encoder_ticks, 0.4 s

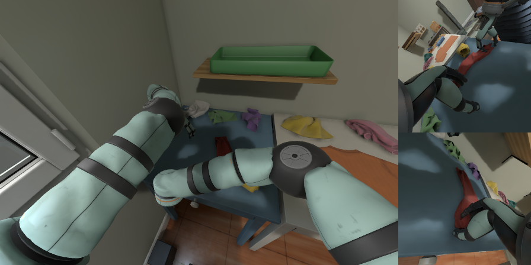R joints 112 -3 -100 81 -152 117 -77, 442 125 754, 8 -5 -100, 85 -52 10, 29, tips 13 19 104, 18 62 105, 3 60 105. L joints 115 9 130 61 49 129 -7, 609 249 843, 0 0 -100, 15 99 0, 52, tips 13 -7 105, 18 -72 106, 3 -72 105. Torso joints 145. Base. Head 17 29. Camera 217 28 1259, 68 26 -68, 29 -96 -8
3318,2017,905,2964,314,3379,1167,29,13,19,104,18,62,105,3,60,105,3357,2150,3532,2738,2609,3519,1964,52,13,-7,105,18,-72,106,3,-72,105,145,0,0,2048,2244,2374

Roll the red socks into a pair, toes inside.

3318,2014,894,2961,307,3378,1171,0,14,34,100,17,50,102,4,54,104,3359,2150,3533,2740,2608,3519,1963,53,13,-7,105,18,-72,106,3,-72,105,145,0,0,2048,2243,2374
